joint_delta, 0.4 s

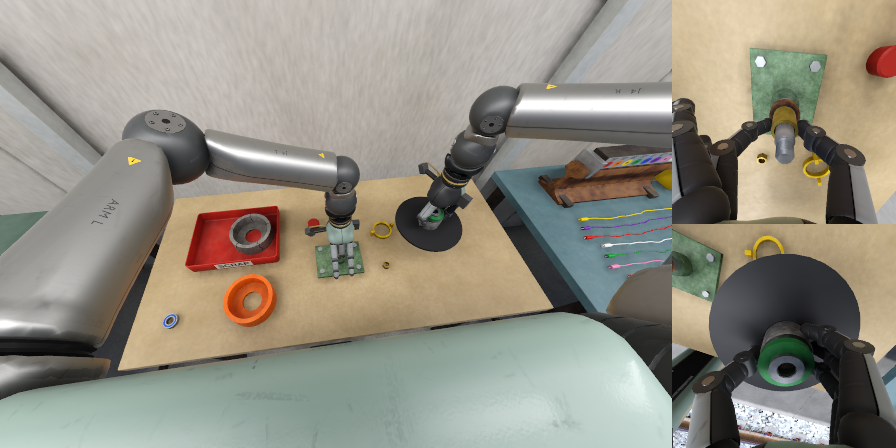R joints 116 58 -125 117 -72 5 -153, 461 -327 217, 0 0 -100, 47 -88 0, 51, tips 0 -32 144, 23 26 146, 0 36 147, -23 27 146. L joints 91 -3 -115 86 -65 3 0, 461 -67 101, -1 0 -100, 100 0 -1, 24, tips 0 22 145, 23 -97 134, 0 -19 146, -23 -93 137. Torso joints 845. Base. Head -7 56. Camera 127 -12 739, 55 -7 -83, -13 -99 0

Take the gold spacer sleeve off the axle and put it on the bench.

R502501501502498501501485t500534487i500484496m500472492r500482495 L527510524526477515513485t500495499i500509506m500508498r500509505 B500500500 E500500
